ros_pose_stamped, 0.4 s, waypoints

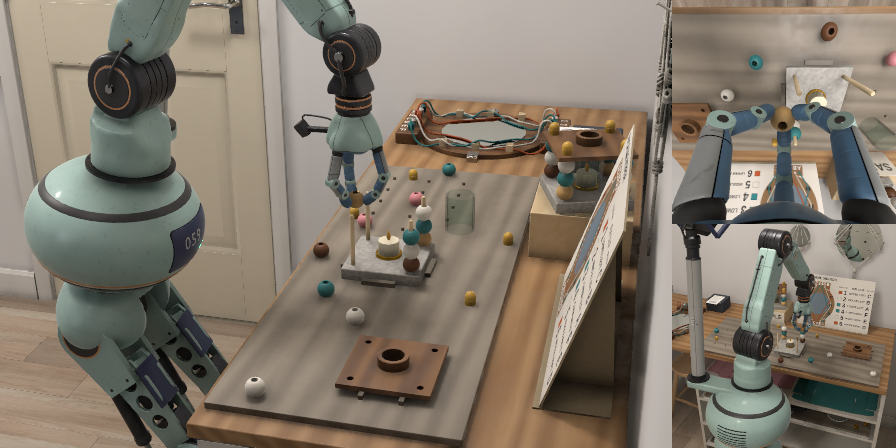R 404 -78 955, 0 -1 -100, 51 86 0, 22, tips 0 -20 145, 16 9 145, -16 10 145. Base. Camera 832 -1617 1640, -26 87 -42, 96 27 -3
pose: {position: {x: 0.4043, y: -0.0781, z: 0.9554}, orientation: {x: 0.264, y: 0.965, z: -0.003, w: 0.001}}
gripper: {position: 0.0223}
thumb: {thumb_x: 0.0000, thumb_y: -0.0202, thumb_z: 0.1455}
index: {index_x: 0.0160, index_y: 0.0090, index_z: 0.1454}
middle: {middle_x: -0.0162, middle_y: 0.0096, middle_z: 0.1449}
base: {forward: 0.0000, left: 0.0000, turn_left: 0.000}

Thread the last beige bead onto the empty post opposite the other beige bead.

pose: {position: {x: 0.3910, y: -0.0559, z: 0.9585}, orientation: {x: 0.263, y: 0.965, z: 0.000, w: -0.003}}
gripper: {position: 0.0077}
thumb: {thumb_x: 0.0000, thumb_y: -0.0099, thumb_z: 0.1411}
index: {index_x: 0.0037, index_y: 0.0004, index_z: 0.1384}
middle: {middle_x: -0.0040, middle_y: 0.0024, middle_z: 0.1382}
